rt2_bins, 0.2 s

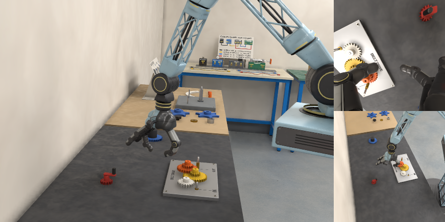R 627 101 972, 5 -1 -100, 100 -7 5, 52, tips 0 -39 161, 30 124 157, 0 37 163, -30 125 157. Base. Camera -72 1460 1521, 43 -87 -24, -89 -46 6

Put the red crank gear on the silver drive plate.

0 156 155 129 128 129 82 168 128 128 128 128 128 128 128 128 128 128 128 128 128 128 128
